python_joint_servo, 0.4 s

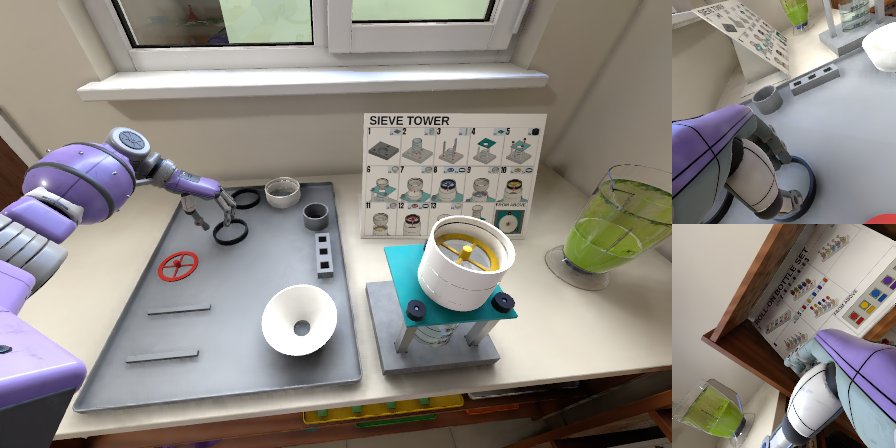R joints -38 16 4 130 67 41 43, 264 -315 94, 98 21 0, 21 -98 0, 96, tips 15 -12 123, 21 106 124, 4 106 125, -13 107 122. L joints 64 61 -20 52 102 -85 -74, 481 488 63, -6 -13 -99, -64 76 -6, 32, tips 15 -23 124, 21 -70 125, 4 -71 125, -12 -71 122. Torso joints 396. Base. Head 24 43. Camera 173 34 501, 66 30 -69, 41 -91 0
right.servo_j([-0.663, 0.278, 0.079, 2.276, 1.165, 0.718, 0.745])
right.gripper.move(0.096)
right.move_thumb(0.015, -0.012, 0.123)
right.move_index(0.021, 0.106, 0.124)
right.move_middle(0.004, 0.106, 0.125)
right.move_ring(-0.013, 0.107, 0.122)
left.servo_j([1.120, 1.072, -0.355, 0.906, 1.777, -1.490, -1.287])
left.gripper.move(0.032)
left.move_thumb(0.015, -0.023, 0.124)
left.move_index(0.021, -0.070, 0.125)
left.move_middle(0.004, -0.071, 0.125)
left.move_ring(-0.012, -0.071, 0.122)
torso.move(0.396)
base.move(0.000, 0.000, 0.000)
head.move(0.420, 0.758)

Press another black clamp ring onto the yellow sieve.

left.servo_j([1.189, 1.025, -0.382, 0.762, 1.728, -1.510, -1.381])
left.move_middle(0.004, -0.070, 0.125)
